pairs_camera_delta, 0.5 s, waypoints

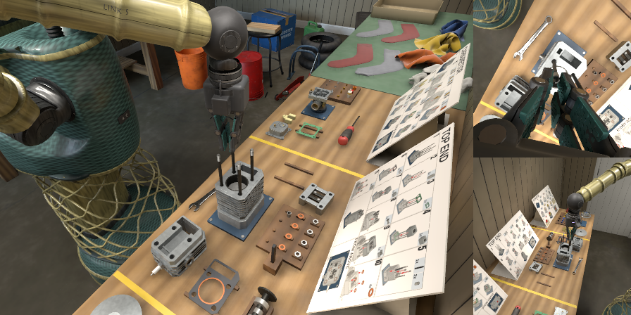R -15 -42 668, 4 75 66, 97 14 -22, 10. Base. Camera 655, -4 -75 -66

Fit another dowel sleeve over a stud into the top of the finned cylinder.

position x=+3 y=+33 z=+30 rotation rx=+0.0 ry=+0.0 rz=-0.1 grip=-2 | base forward=+0 left=+0 turn_left=+0.0
